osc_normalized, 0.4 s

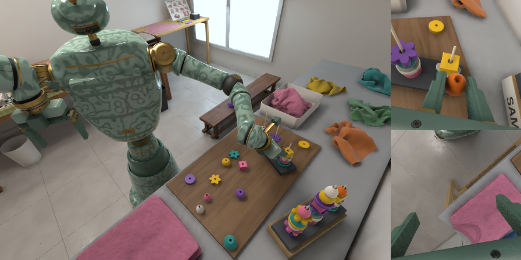R 398 -106 369, 0 0 -100, 0 100 0, 110. L 469 604 155, -6 73 -68, 100 9 1, 28. Base. Camera 867 227 733, -72 10 -68, 22 97 -9

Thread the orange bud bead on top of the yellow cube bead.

[0.000, 0.000, 0.000, 0.000, 0.000, 0.000, -1.00, -0.061, 0.034, 0.200, 0.000, 0.001, 0.018, 0.68, 0.000, 0.000, 0.000]
